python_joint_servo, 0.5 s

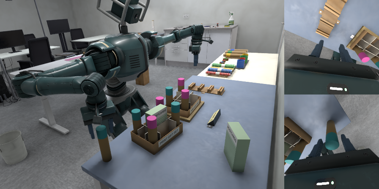R joints 102 107 -99 126 -84 101 -130, 236 -436 132, -16 9 -98, -50 -87 0, 60. L joints 120 88 -104 129 101 -102 57, 309 356 203, 0 0 -100, 25 -97 0, 52. Torso joints 321. Base. Camera 708 -789 527, -55 73 -41, 82 57 -8
right.servo_j([1.775, 1.874, -1.729, 2.196, -1.464, 1.758, -2.277])
right.gripper.move(0.060)
left.servo_j([2.087, 1.534, -1.808, 2.256, 1.761, -1.775, 0.988])
left.gripper.move(0.052)
torso.move(0.321)
base.move(0.000, 0.000, 0.000)

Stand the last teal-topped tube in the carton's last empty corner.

right.servo_j([1.767, 1.876, -1.740, 2.190, -1.469, 1.738, -2.286])
right.gripper.move(0.034)
